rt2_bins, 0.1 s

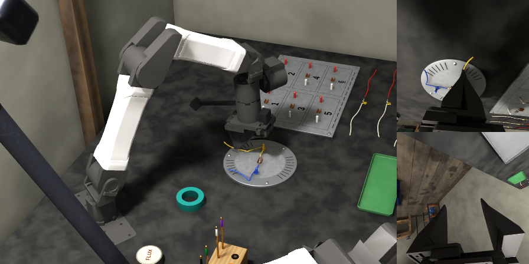R 300 -308 123, 70 4 -72, 11 98 16, 75. L 424 309 26, 3 -9 -100, 86 51 -2, 0. Camera -276 -746 1017, 39 70 -60, 85 -53 -5

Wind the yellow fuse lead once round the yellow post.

0 128 128 128 128 128 128 0 127 124 129 134 133 157 255
